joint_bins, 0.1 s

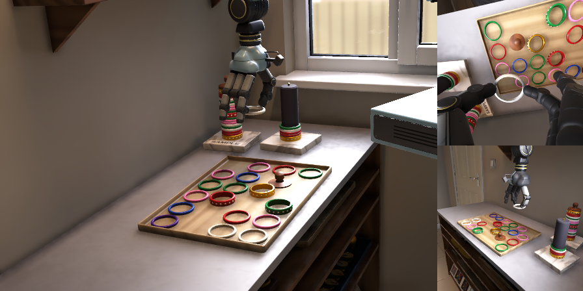R joints -41 26 -21 116 15 40 -90, 582 240 210, 0 1 -100, -20 98 1, 52, tips 0 -39 164, 30 95 176, 0 36 166, -30 96 176. Torso joints 523. Camera -699 1263 671, 78 -54 -33, -59 -80 -8

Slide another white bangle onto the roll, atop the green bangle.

132 128 124 126 127 130 132 61 128 128 128 128 128 128 128 128 128 128 128 128 128
